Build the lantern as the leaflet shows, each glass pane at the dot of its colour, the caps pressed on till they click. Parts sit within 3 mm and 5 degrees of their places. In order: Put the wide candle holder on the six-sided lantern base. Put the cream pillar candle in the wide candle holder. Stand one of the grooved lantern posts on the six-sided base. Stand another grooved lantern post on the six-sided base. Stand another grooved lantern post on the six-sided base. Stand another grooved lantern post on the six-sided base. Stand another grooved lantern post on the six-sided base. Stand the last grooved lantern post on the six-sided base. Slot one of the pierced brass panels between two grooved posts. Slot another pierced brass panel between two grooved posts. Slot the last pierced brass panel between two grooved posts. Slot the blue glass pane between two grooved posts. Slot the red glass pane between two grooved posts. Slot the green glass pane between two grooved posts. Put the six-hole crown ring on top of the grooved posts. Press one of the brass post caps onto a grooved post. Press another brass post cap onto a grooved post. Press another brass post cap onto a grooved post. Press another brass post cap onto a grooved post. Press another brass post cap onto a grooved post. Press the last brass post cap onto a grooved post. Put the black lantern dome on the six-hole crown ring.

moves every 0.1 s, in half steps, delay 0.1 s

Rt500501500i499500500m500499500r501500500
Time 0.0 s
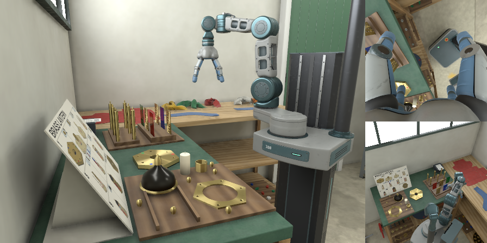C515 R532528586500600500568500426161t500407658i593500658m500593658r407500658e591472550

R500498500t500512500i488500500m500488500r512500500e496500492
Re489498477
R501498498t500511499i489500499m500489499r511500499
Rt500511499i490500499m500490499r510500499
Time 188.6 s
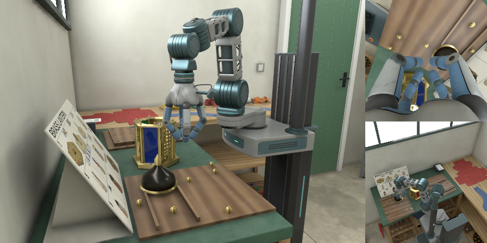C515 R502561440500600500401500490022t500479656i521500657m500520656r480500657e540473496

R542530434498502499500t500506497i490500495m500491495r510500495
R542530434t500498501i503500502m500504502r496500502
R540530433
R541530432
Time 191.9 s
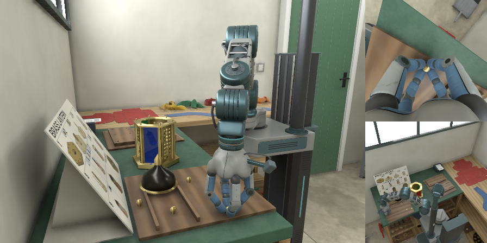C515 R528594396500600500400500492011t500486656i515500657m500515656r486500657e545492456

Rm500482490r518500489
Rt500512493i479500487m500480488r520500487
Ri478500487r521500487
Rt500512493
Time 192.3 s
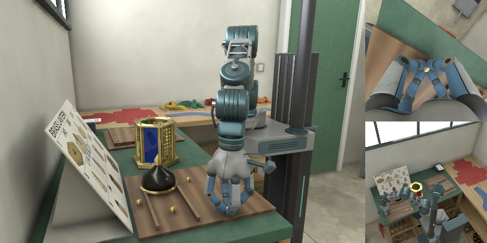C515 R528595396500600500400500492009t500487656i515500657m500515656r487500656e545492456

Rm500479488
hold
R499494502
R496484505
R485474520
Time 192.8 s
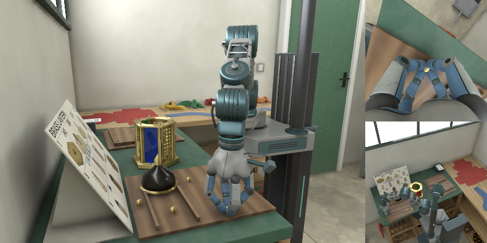C515 R528594397500600500400500492009t500487656i515500657m500515656r487500656e545491456

R472466537
R458456555
R447450566
R443448573
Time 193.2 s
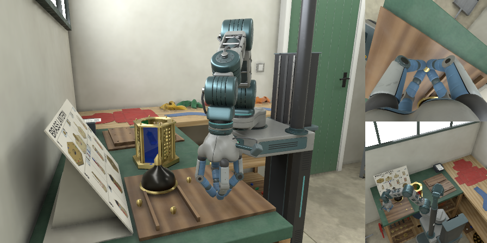C515 R521586405500600499400500492009t500487656i515500657m500515656r487500656e543486463

R442448577
R442448577
R440448575
R442448575
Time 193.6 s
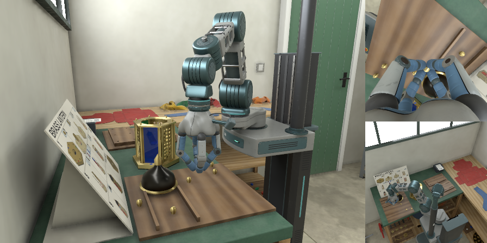C515 R509575422500600499400500492009t500487656i515500657m500515656r487500656e539479478

R442446575
R442446575
R441446573
R441444573
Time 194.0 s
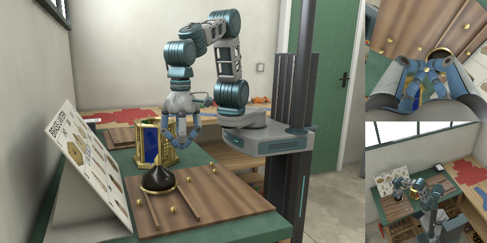C515 R496563438500600499400500492009t500487656i515500657m500515656r487500656e537474492

R443446573
R442452577
R438462580
R436472581
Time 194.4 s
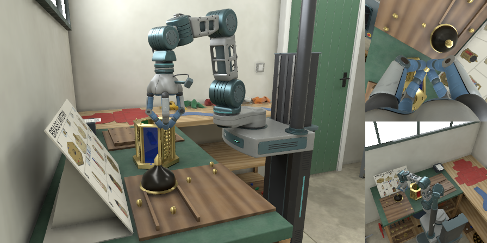C515 R484553454500600499400500492009t500487656i515500657m500515656r487500656e535473502

R435482583
R434490585500498500500
R434496585
R434502585
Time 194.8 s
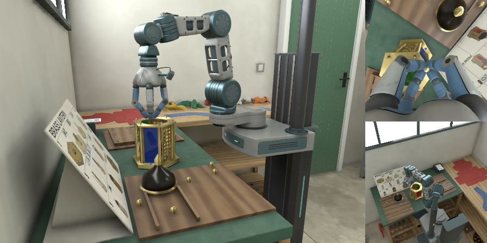C515 R468549474500600499400500490009t500487656i515500657m500515656r487500656e529473512

R437506584
R445508572
R457510557
R474512533
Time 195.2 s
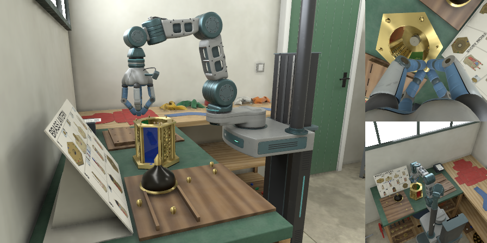C515 R458550488500600499400500490009t500487656i515500657m500515656r487500656e524473516

R488512515
R496508505
Rt500511494m500479486r521501487
R501500498
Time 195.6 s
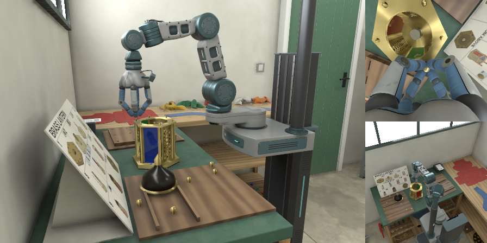C515 R455553492500600499400500491009t500487656i515500657m500515656r487500656e521474518

hold
hold
hold
R499502502
hold
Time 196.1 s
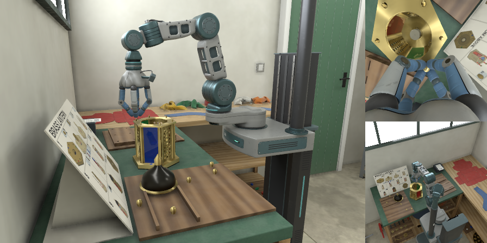C515 R455553491500600500400500491009t500487656i515500657m500515656r487500656e521474517

R501506503501502498500
R502508501
R500512500
R500512500
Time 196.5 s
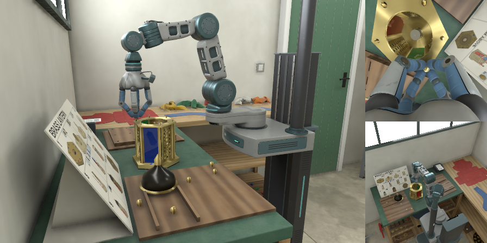C515 R455554492501600500400501491009t500487656i515500657m500515656r487500656e521474517

R500512500
R500510500
R500510500
R502512501
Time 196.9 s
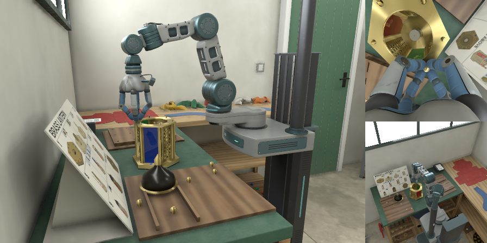C515 R455556492501600500400500491009t500487656i515500657m500515656r487500656e520474517

R500516500
R500520500i478501486m501479488r521501487
R500520500
R498500499500500500500t500512493i478500487m500480488
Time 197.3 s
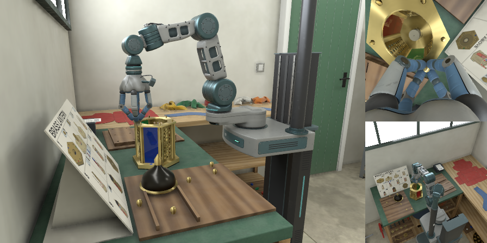C515 R455557492500600500400500491009t500487656i514500656m500515655r486500656e520474517

R498500499
hold
R502502501
hold
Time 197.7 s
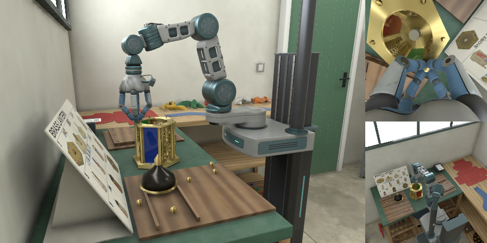C515 R455556492500600500400500491009t500487656i515500656m500515655r487500656e521474517

hold
R500500500
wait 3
Rt500511494i480500488m500481490r519500489
Rt500505498i491500496m500491496r509500496
Rt500499500i501500500m500501500r499500500
Rt500497500i503500500m500502500r497500500
Rt500497500i503500500m500503500r497500500
Rm500502499
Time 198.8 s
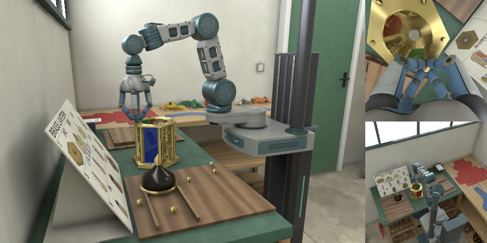C515 R455556492500600500400500491014t500484656i517500657m500517656r484500656e521474517

Rt500499500
Rt500498500i502500500m500501500r497500500
hold
Rt500498500m500501501
Rt500498501i501500500m500501501r498500500
Rt500498501i501500500m500502501
Rt500498501r498500501
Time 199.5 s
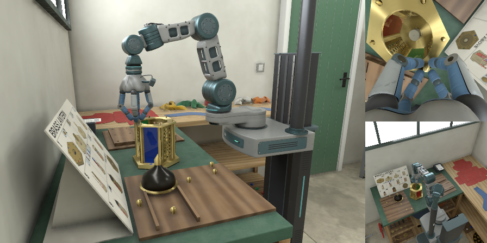C515 R455556492500600500400500491021t500480657i520500657m500520657r480500657e521474517

Ri501500501m500501501r499500501
R500492500
R500484500
R503478499
R505476493503500499500
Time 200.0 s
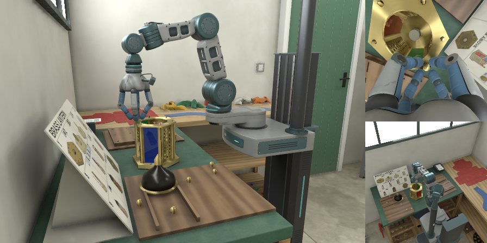C515 R455555492500600499400500491023t500479657i521500658m500521657r479500657e521474517

R509476475
R516476453500504500500
R529478429500508500500
R535482412500512500500
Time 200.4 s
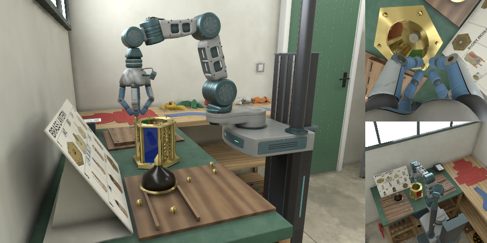C515 R457550486500600500400500492023t500479657i521500658m500521658r479500658e522474515

R538494403500514500500
R538504403500516500500
R538514403500518500500
R538520403500518500500
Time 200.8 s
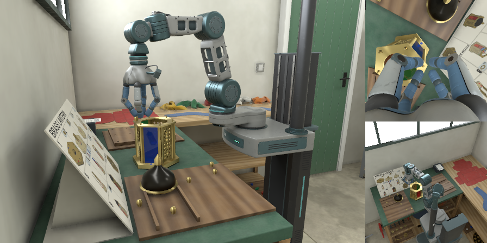C515 R465548467500600500400500503023t500479657i521500658m500521658r479500658e525474506

R538526403498520499500
R537530405498520499500
R536534409500520500500
R536538409499522502500
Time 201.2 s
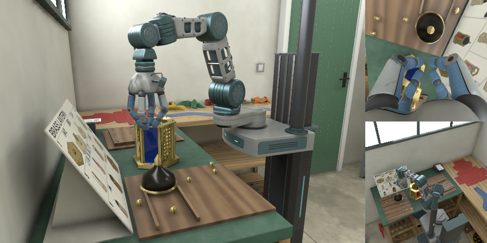C515 R473553446501600500401501517023t500479657i521500658m500521658r479500658e525477494

R536542409497522501500
R537544411497520501500
R534548414500518500500
R536552415500516500500
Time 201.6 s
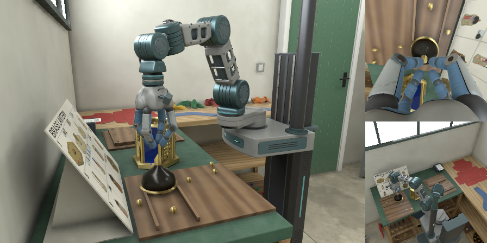C515 R481562427500600500405500533023t500479657i521500658m500521658r479500658e526482481

R534554414497516501500
R533554416497514501500
R531552424497510501500
R528550431
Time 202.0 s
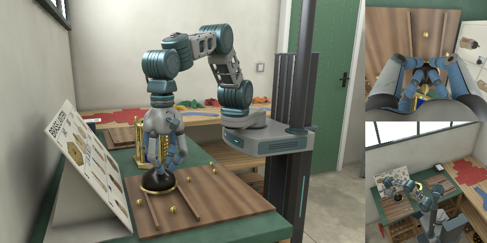C515 R488573409501600501410500544023t500479657i521500658m500521658r479500658e527490466

R520540448
R511528468500500500500
R505514487
hold
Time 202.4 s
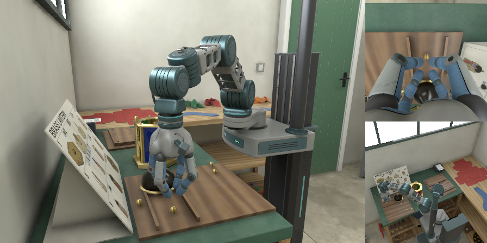C515 R493582397500600501411500545023t500479657i521500658m500521658r479500658e527499457

hold
hold
hold
hold
R500512500
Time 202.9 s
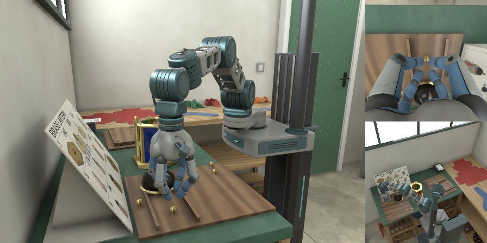C515 R493582397500600500411500545023t500479657i521500658m500521658r479500658e527499457

R498526499497500501500
R498544499
R500550500
R502544501500498500500
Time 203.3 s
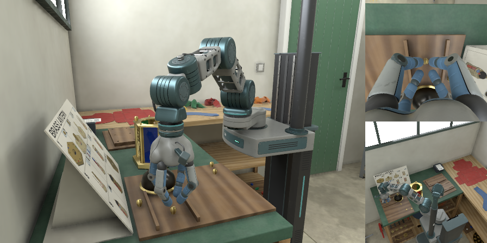C515 R493588397500600499411500545023t500479657i521500658m500521658r479500658e527500456

R500530500
R499514502
hold
hold
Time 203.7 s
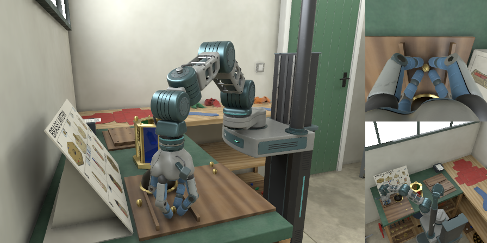C515 R493594397500600499411500545023t500479657i521500658m500521658r479500657e526503455

Rt500504500i494500500m500495500r505500500
hold
Rt500504500m500495500r505500500
Rt500504500i495500499m500495500r505500500
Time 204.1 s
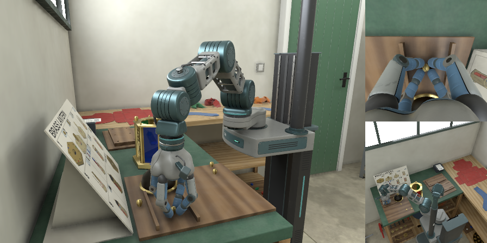C515 R493594397500600499411500545016t500482657i518500658m500517658r482500658e526502455

R500502500t500504498i492500496m500493497r507500497
Rt500509495i484500491m500485492r515500492
R500502500t500513492i478500486m500478486r522500486
Ri479500487m500480487
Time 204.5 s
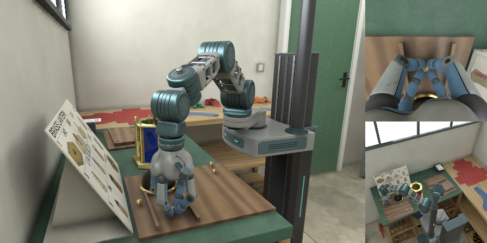C515 R493594397500600499411500545010t500485656i515500657m500514657r485500657e526503455

Rt500513493i478500487m500479487r521500487
hold
hold
R500488500
R499472502
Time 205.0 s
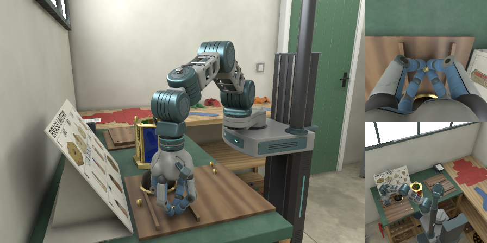C515 R493594397500600500411500545009t500486656i514500657m500514656r486500657e526503455

R498446512
R497428527
R496420547
R494422566
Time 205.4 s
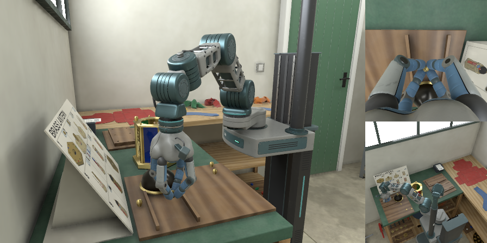C515 R492582400500600499410500545009t500486656i514500657m500514656r486500657e527497459

R491428580
R490436590
R491444594
R491448599
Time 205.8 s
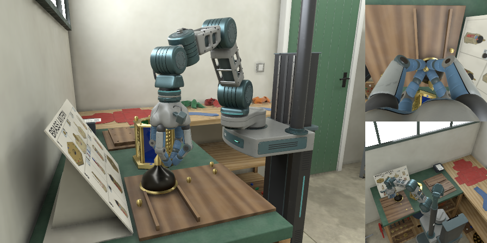C515 R491568418499600499410500545009t500486656i514500657m500514656r486500657e530484473

R491452600
R491454600
R491458600
R492460603
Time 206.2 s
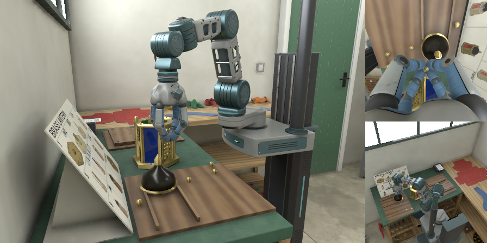C515 R489557441499600499411500545009t500486656i514500657m500514656r486500657e536474494

R491466605
R491470607
R491478607
R490484609
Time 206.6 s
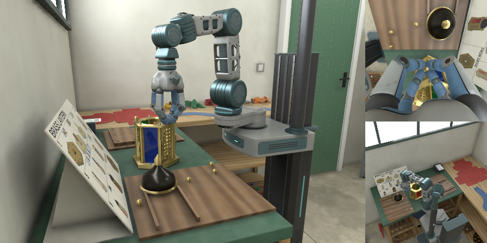C515 R487550463499600499410500545009t500486656i514500657m500514656r486500657e542471509

R489490611
R489496611
R490500609
R489504604
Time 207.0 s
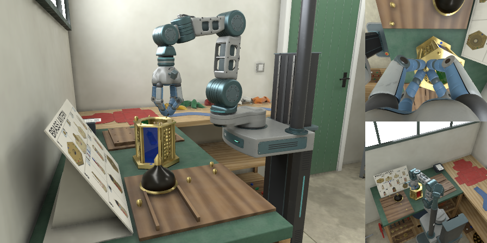C515 R485549484499600499410500545009t500486656i514500657m500514656r486500657e546471519

R490508590
R492510571i479500488r522500486
R496512543
R497512520
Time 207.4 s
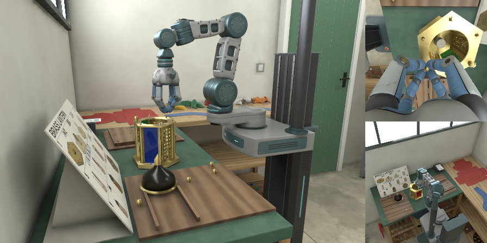C515 R483551502500600499410500545009t500486656i514500657m500514656r486500656e550472526

R500508506
hold
hold
hold
R498502499
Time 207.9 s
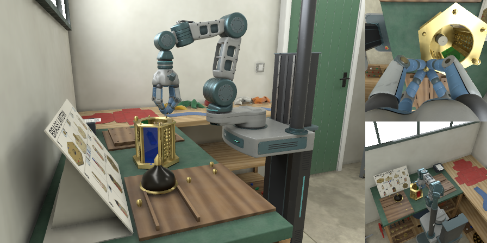C515 R483552503500600500411500545009t500486656i514500657m500514656r486500656e550472526

hold
R500506500
R500510500
R500512500
